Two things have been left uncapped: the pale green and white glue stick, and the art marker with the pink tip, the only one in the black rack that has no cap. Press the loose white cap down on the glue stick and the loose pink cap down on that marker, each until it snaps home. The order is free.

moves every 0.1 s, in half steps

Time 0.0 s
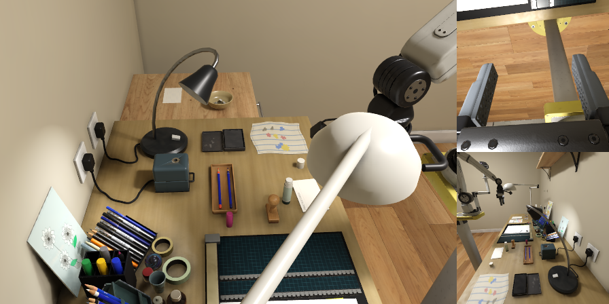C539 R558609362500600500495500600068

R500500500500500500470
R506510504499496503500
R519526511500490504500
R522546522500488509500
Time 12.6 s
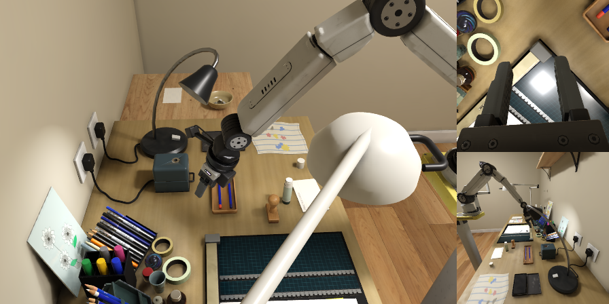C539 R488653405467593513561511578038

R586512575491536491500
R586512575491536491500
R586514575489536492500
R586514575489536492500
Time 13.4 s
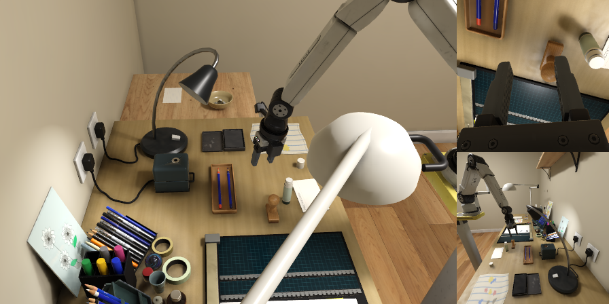C539 R524658436485598512593510536038

R586514574489536492500
R587514573491536491500
R583522573491536491500
R581532574489534492500
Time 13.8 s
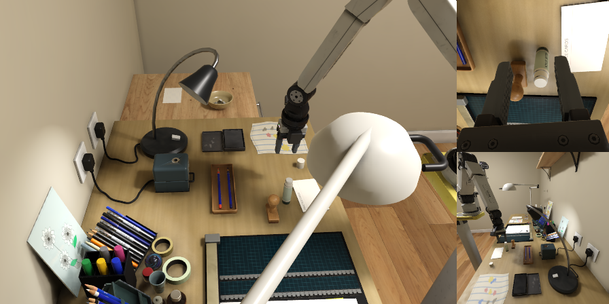C539 R542662451493599507599507510038

R573546571489534492500
R563560565491534491500
R548570552492528493500
R531570540496518496500
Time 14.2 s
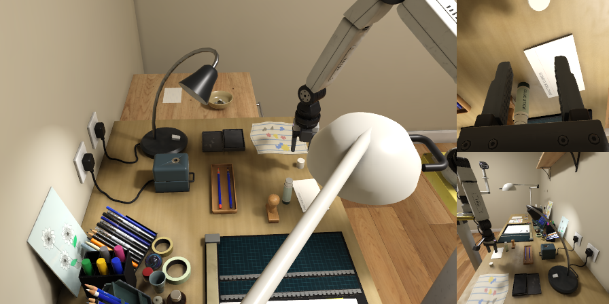C539 R555673464499600501599501487038

R517558525499510498500
R507542514
R502522508
R499508503
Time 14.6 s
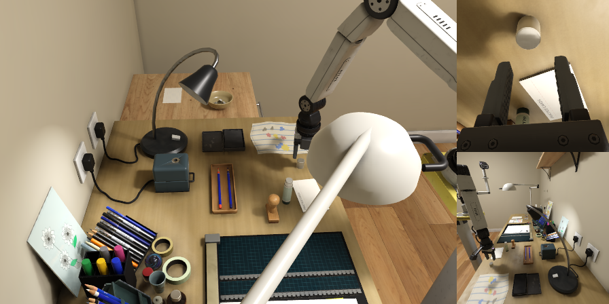C539 R558683468500600500598500482038

hold
R500500500
hold
R499504503
R497514508
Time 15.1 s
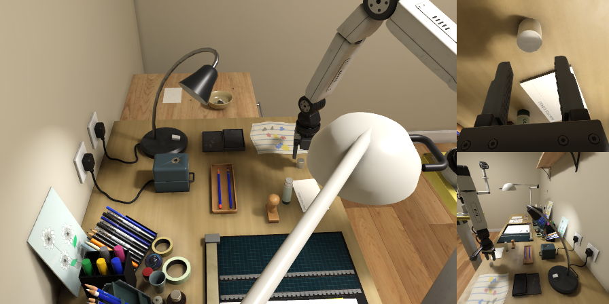C539 R557683469500600500598500482038

R497526513
R499536516
R501538515
R501530511
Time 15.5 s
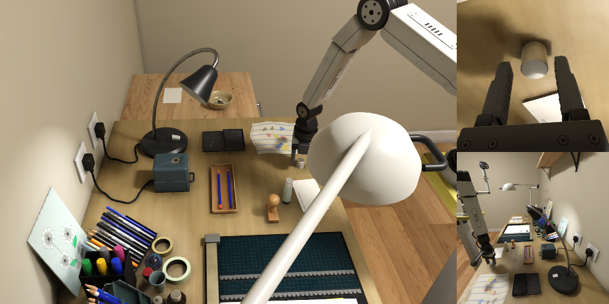C539 R557691472500600500598500483038

R501520506
hold
hold
hold
R500500500500500500462
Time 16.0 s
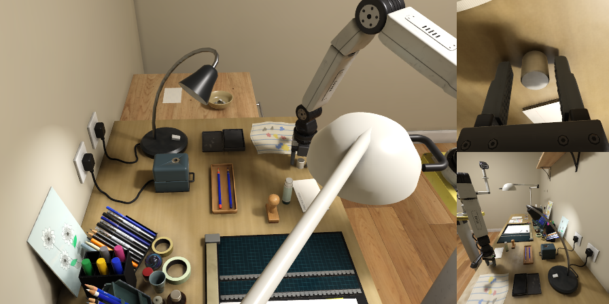C539 R557692472500600500598500482038

hold
hold
hold
R500494500
